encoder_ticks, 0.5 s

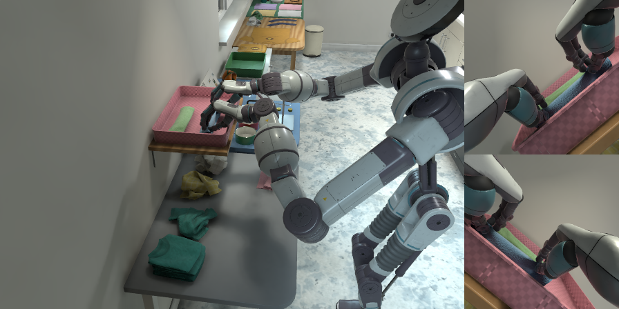R joints 49 47 -38 121 4 -58 47, 759 -196 1133, 65 -2 -76, 75 17 64, 0, tips 22 46 154, 30 67 156, 5 64 155. L joints 63 26 -59 115 -9 -73 55, 762 -34 1125, 65 0 -76, -75 18 -64, 3, tips 22 -41 154, 29 -66 155, 6 -64 156. Torso joints 535. Base. Camera 456 1285 1892, 13 -82 -56, -99 -15 -1
2611,2580,1615,3430,2092,1391,2583,0,22,46,154,30,67,156,5,64,155,2766,2342,1382,3353,1942,1212,2670,3,22,-41,154,29,-66,155,6,-64,156,535,0,0,2048

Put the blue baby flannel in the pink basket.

2614,2582,1614,3433,2104,1382,2579,0,22,57,151,30,59,152,6,59,153,2774,2344,1376,3356,1954,1202,2668,0,22,-53,150,29,-59,152,6,-59,153,535,0,0,2048
